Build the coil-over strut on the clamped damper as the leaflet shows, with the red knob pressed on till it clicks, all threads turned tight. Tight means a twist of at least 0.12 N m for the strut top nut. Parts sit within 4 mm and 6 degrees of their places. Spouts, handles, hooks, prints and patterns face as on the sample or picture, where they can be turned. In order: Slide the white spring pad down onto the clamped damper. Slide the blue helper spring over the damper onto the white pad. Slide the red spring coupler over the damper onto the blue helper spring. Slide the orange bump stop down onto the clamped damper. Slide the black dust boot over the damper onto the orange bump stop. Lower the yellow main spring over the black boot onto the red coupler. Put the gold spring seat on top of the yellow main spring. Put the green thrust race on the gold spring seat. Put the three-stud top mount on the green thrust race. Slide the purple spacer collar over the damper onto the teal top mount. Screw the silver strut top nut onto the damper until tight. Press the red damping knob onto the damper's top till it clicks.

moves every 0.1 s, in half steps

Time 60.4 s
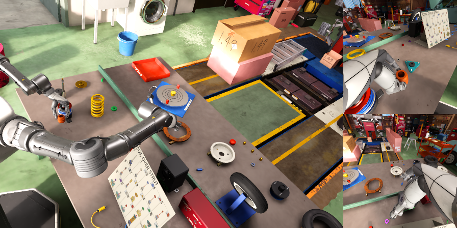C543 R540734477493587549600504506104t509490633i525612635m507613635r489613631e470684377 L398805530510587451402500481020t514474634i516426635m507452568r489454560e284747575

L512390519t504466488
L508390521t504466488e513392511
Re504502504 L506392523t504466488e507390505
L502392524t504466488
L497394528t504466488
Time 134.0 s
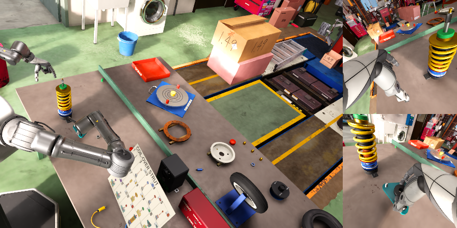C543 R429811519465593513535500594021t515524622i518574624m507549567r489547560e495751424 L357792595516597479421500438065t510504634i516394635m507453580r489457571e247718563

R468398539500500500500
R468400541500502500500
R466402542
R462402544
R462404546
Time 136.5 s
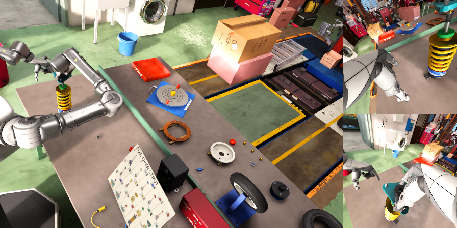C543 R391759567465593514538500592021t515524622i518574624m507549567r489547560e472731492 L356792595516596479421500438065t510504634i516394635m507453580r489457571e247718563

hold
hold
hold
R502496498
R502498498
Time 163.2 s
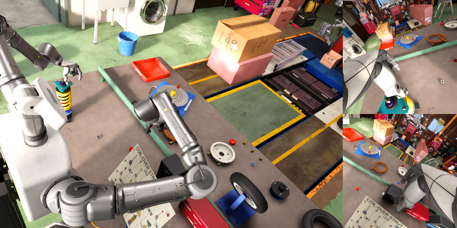C543 R528725456494600507579500562030t514519622i516582623m507547580r489543571e563688368 L410762563519597484435500424042t512491634i516414635m506453580r489457571e343656501

L567542469507510509500t502490500i500505500
L560542472507510507500t502491500i500505500
L563552466509510507500t501492500i500504500
L570568459511510507500t499503500i500502500
L572580453511512507500t500498500i501508499m500500499r500500499
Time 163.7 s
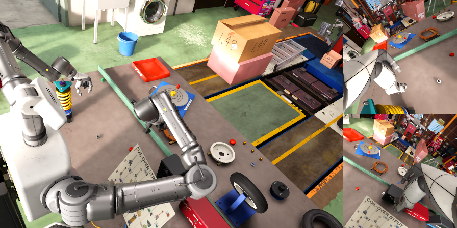C543 R527725456494600507579500562030t514519622i516582623m507547580r489543571e563688368 L428777555509599490427500431024t514478634i517423636m506453580r489457571e343673511

L565586449509512507500t500499500i500501500m501500500r500500501
L557588448507510505500t501495500r500500501
L551590447507508505500t500498500i499500500m500500501r500500501
L547594445507508505500t500493499i500507499m500500499r500500498e557584545
L545594445506508503500t500498500i499500500m499500500r500500499e558590539
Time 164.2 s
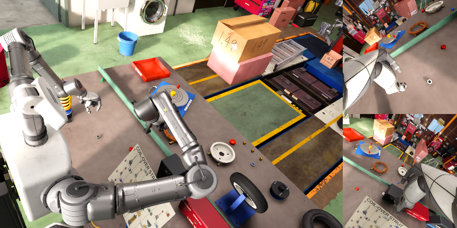C543 R527725456494600507579500562030t514519622i516582623m507547580r489543571e563688368 L443800543503600496422500438020t514475634i517427635m507453580r489457572e358689525

L539590446504506504500i500498500
L534582452504506502500r500500501
L526570457504504502500i500498500
L519556466504502502500
L514538475502502502500
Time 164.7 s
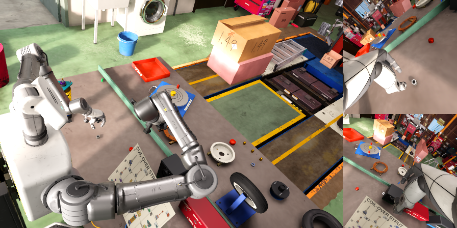C543 R527725456494600507579500562030t514519622i516582623m507547580r489543571e563688368 L451821532500600500419500441019t514474634i517425635m506453580r489457571e369708530

L508522483
L503508490
L499502494
hold
hold
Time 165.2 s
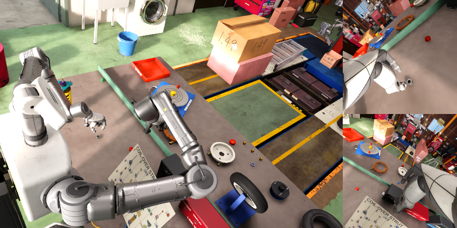C543 R527725456494600507579500562030t514519622i516582623m507547580r489543571e563688368 L452824530500600500419500442019t514474634i517425635m506453580r489457571e371712530

L500500498500496500500
L500504498500492500500
L500510496500486500500
L498518496502482500500e518522502
L498530496502482500500e520530502
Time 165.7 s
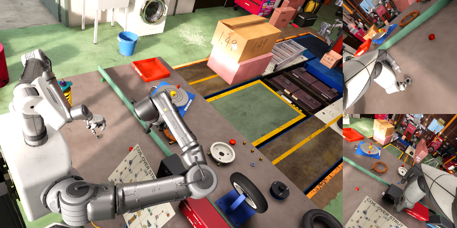C543 R527725456494600507579500562030t514519622i516582623m507547580r489543571e563688368 L452828530500600500425500433019t514474634i517425635m506453580r489457571e373715530

L500540498500484500500e522538500
L500544496500490500500e520540498
L500540496
L498532496
L500522498
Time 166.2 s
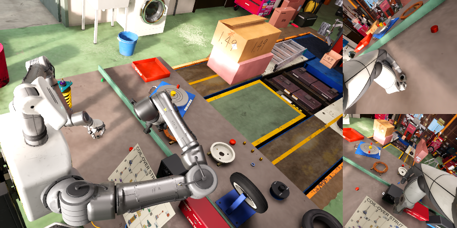C543 R527725456494600507579500562030t514519622i516582623m507547580r489543571e563688368 L452837529500600500430500429019t514474634i517425635m506453580r489457571e376723529

L500512498
L500506498
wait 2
L500498498
Lt501496500i500503500
Lt501495500i500504500
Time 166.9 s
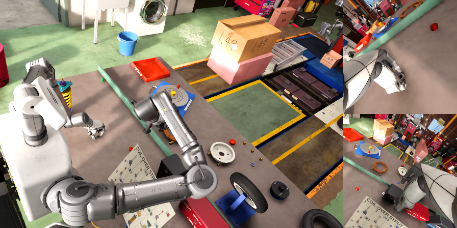C543 R527725456494600507579500562030t514519622i516582623m507547580r489543571e563688368 L452840530500600500429500429019t515474634i517425635m506453580r489457571e377725529

Lt501495500
Lt501496500i500504500
Lt501496500i500504500
Li500504500
Lt501497500i500505500
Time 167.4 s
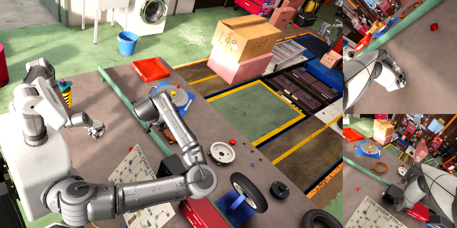C543 R527725456494600507579500562030t514519622i516582623m507547580r489543571e563688368 L452840530500600500429500429008t516467634i517431635m506453580r489457571e377725529

Lt501497500i500505500
Lt501496500i500505500
Lt500495498i500506498r500500499
Lt501484495i502516494m500500497r500500497
Lt503474490i505525489
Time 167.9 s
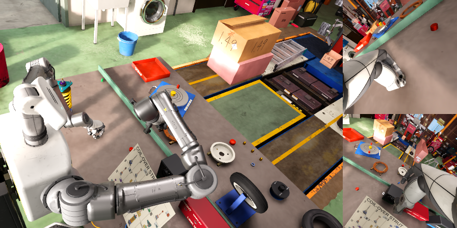C543 R527725456494600507579500562030t514519622i516582623m507547580r489543571e563688368 L452840530500600500429500429005t516465634i517435635m506453580r489456570e376725529

Lt503472489i505525489m500500496r500500497
Lt503472489i502526488m500500497r500500497
Lt503473489i497526488m501500497r500500497
Lt503473489i503526489m501500497r500500497
Lt503472489m500500497r500499497
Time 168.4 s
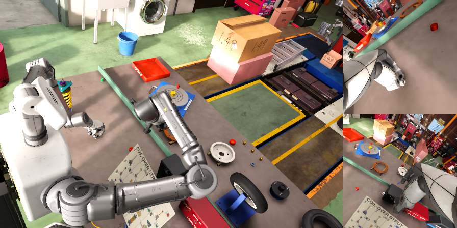C543 R527725456494600507579500562030t514519622i516582623m507547580r489543571e563688368 L452840530500600500429500429004t516464634i518435635m507453574r489456566e377725529

L500494498t503473489m500500497r500499497
L498486498t503474489i502527488m500500497r500499497
L494474501500502500500t503474489m500500497r500499497
L488460503500506500500t504474489m500500497
L481442508500510500500t504473489i504526488m500499498r500499499
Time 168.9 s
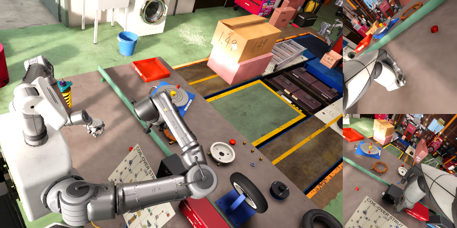C543 R527725456494600507579500562030t514519622i516582623m507547580r489543571e563688368 L451836530500600500429500430004t516464634i517435635m507453570r489455561e374721529

L473426509500512500500t504473489m500499498r500499499
L465412513500516500500t504473489e457414496
L459404516500518500500t504473489
L456398520500520500500t504473489
L452396523500520500500
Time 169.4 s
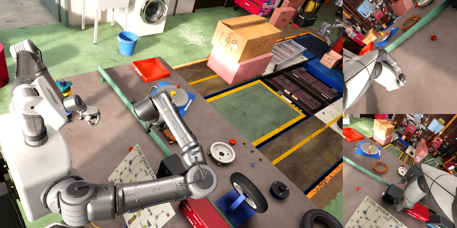C543 R527725456494600507579500562030t514519622i516582623m507547580r489543571e563688368 L442813534500600501419500441004t516464634i520435635m507452567r489454560e361700527

L448398525498520500500
L448400525498520500500
L446400527500520500500
L445402530500518500500
L443406534500518500500
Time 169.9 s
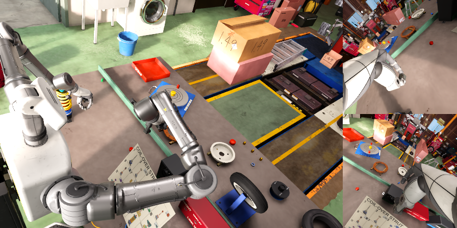C543 R527725456494600507579500562030t514519622i516582623m507547580r489543571e563688368 L430790541500600501411500455004t516464634i520435635m507452567r489454560e346677514

L443412534498516500500
L439418534498516500500e455468448
L435420539500514500500
L428424543500514500500
L424432548498514500500
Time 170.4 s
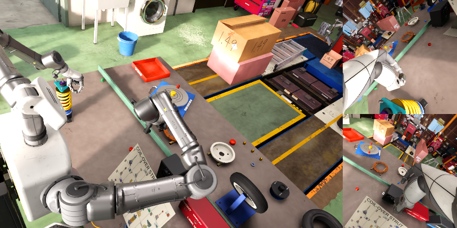C543 R527725456494600507579500562030t514519622i516582623m507547580r489543571e563688368 L413767552500600501405500469004t516464634i520435635m507452567r489454560e334667500

L424444548498514500500
L428456547500512500500
L434472543500510500500t507473489
L443482536500508502500t507473489
L458492526500506502500t507473489
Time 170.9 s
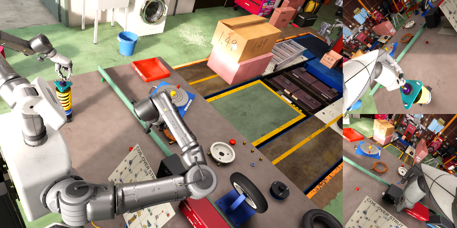C543 R527725456494600507579500562030t514519622i516582623m507547580r489543571e563688368 L396757564500600500402500479004t516464634i520435635m507452567r489454560e331667496

L474498517500504502500t507473489
L485500508t508473489
L492500501t508473489
L496498498t508473489
Lt508473489
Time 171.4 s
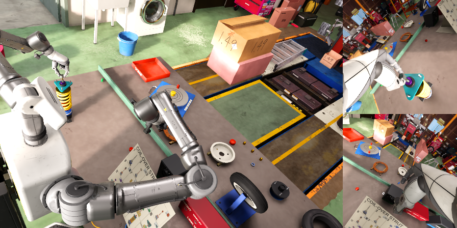C543 R527725456494600507579500562030t514519622i516582623m507547580r489543571e563688368 L392757567500600500402500481004t516464634i520435635m507452567r489454560e332667497

Lt508473489
Lt508473489
Lt509473489
Lt509473489
L500498498t509473489
L500502498t509473489
L500506498t509473489
L500508498t510473489
L500512498t510473489
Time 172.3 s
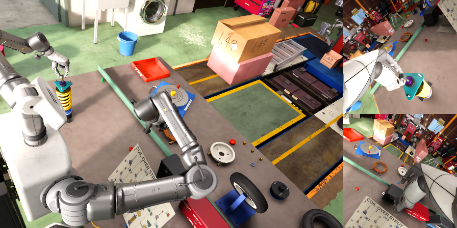C543 R527725456494600507579500562030t514519622i516582623m507547580r489543571e563688368 L392759567500600500402500481004t516464634i520435635m507452567r489454560e332667498

L500516498t510473489
L500518496t510473489
L498518496t510473489
L498518496t511473489
L500516496t511473489
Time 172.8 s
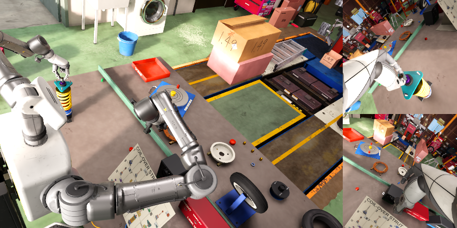C543 R527725456494600507579500562030t514519622i516582623m507547580r489543571e563688368 L391764567500600500402500481004t516464634i520435635m507452567r489454560e333669500

L500510496t511473489
L500504496t511473488
L500500498t511472489
Lt511472489
Lt512473489
Lt512472489
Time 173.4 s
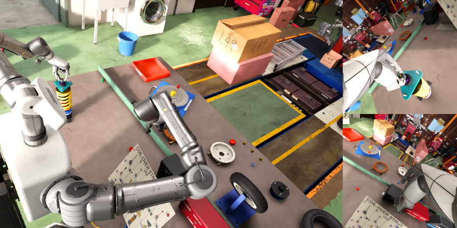C543 R527725456494600507579500562030t514519622i516582623m507547580r489543571e563688368 L392765567500600500402500481004t516464634i520435635m507452567r489454560e334669500

L500500498502508500500t512476491i501522491
L500500496502528500500t511479493i500519493
L500500496500554500500t509482494i499517494
L500502498498584500500t509484495i500515495
L502502500500606502500t507486496i501513496
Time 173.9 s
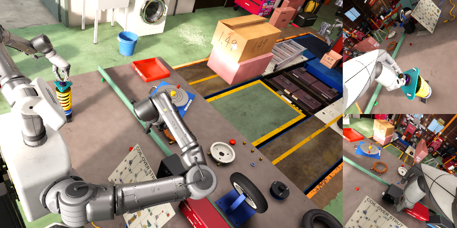C543 R527725456494600507579500562030t514519622i516582623m507547580r489543571e563688368 L392766567501600500403500525005t516464634i517434635m507452567r489454560e338672506

L502500500500616502500t507488496i502512496
L502500498500618502500t507488496
L502502498498618502500t507487496i502513496e583536564
L502500496498618502500t507484495i503516494
L502498496498618502500t507478493i504522492
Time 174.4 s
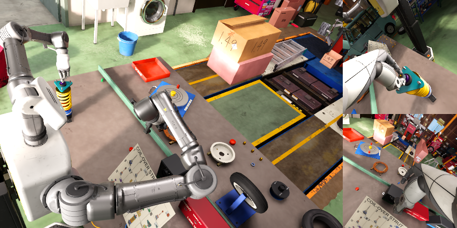C543 R527725456494600507579500562030t514519622i516582623m507547580r489543571e563688368 L392766567501600501472500596005t516464634i517434635m507452567r489454560e355679521

L500500496500618502500t507477492i504522491
L500500496500618504500t507477492i503522491
L500500496500608504500t504486496i501514496e540492516
L500500496498586504500t501498499i501503499
L500498496500556502500t500501500i501500500
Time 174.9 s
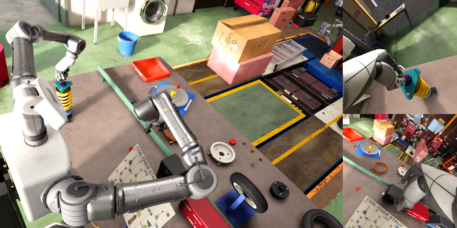C543 R527725456494600507579500562030t514519622i516582623m507547580r489543571e563688368 L392766566500600500557500582006t516465634i517434635m507452567r489454560e364679525

L498500496500528502500t500501500i501499500
L498498498500506500500t500501500
L500498496500494500500i500499500
L500498496500474500500t500504500i500496500
L500498496500436500500t499504500i499495500m500501505r500502504
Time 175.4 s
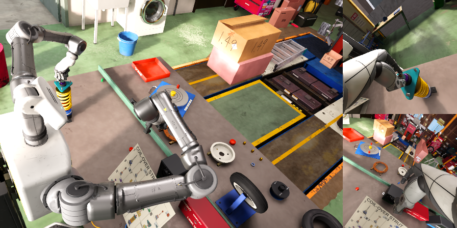C543 R527725456494600507579500562030t514519622i516582623m507547580r489543571e563688368 L392766566500600500557500582009t516467634i517431636m507452567r489454560e364679525

L500498498500404500500t499504500m500502508r500501506
L498498498500390500500m500502508r500501506
L498496498500388500500m500502505r500501506
L498496498502388498500t500501500m500501503r500501505
L498496496502388498500m500500502r500501504
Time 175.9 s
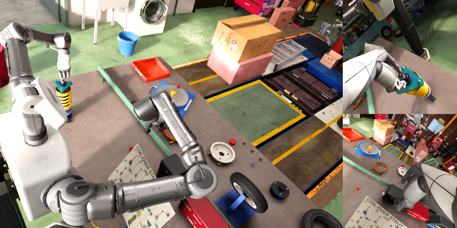C543 R527725456494600507579500562030t514519622i516582623m507547580r489543571e563688368 L392766567499600500460500592014t515471634i517427636m507455577r489456570e357680522

L498496496502388498500m500499502
L500496496502388498500
L500496496502388498500m500499502r500500501
L498496496502388498500e433470436
L498496498502386498500m499499502
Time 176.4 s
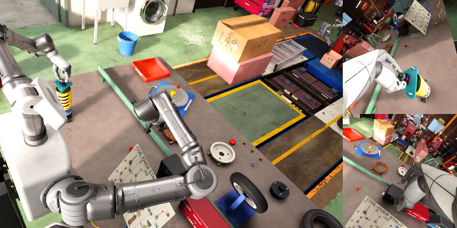C543 R527725456494600507579500562030t514519622i516582623m507547580r489543571e563688368 L392766567499600499401499517015t515471634i517427636m507454579r489457571e341673509

L500496496502388498500
L497496494502388498500
L500496496504396498500
L502496496504414500500
L502496496502432500500
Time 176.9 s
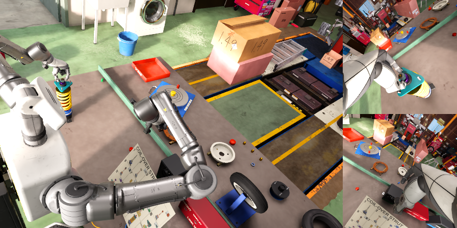C543 R527725456494600507579500562030t514519622i516582623m507547580r489543571e563688368 L391766567500600499420499440015t515471634i517427636m506453580r489456572e332665495

L502496498502442500500
L502496498502444500500
L502496498502442500500
L500496496502442500500
L500498496502440500500e538476516
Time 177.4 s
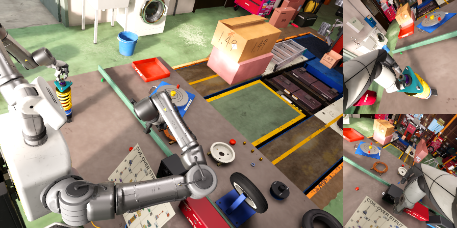C543 R527725456494600507579500562030t514519622i516582623m507547580r489543571e563688368 L392766567500600500466500406015t515471634i517427636m506453580r489456572e340654497

L500498496502426500500
L500498496500408500500
L497500494500412502500
L497500492500432502500
L499500494500458502500
